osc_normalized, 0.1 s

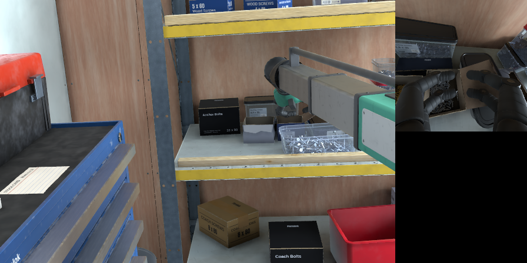R 155 -1053 88, -32 -73 -61, -95 20 25, 18, tips 18 -17 131, 18 17 131, -18 17 130, -18 -17 130. Camera 375 547 478, 6 -96 -27, -100 -4 -7

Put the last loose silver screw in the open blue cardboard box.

[0.043, 0.039, 0.013, -0.028, -0.005, 0.032, 0.71, 0.000, 0.000, 0.000, 0.000, 0.000, 0.000, 0.000, 0.000, 0.000, 0.000, 0.000, 0.000]
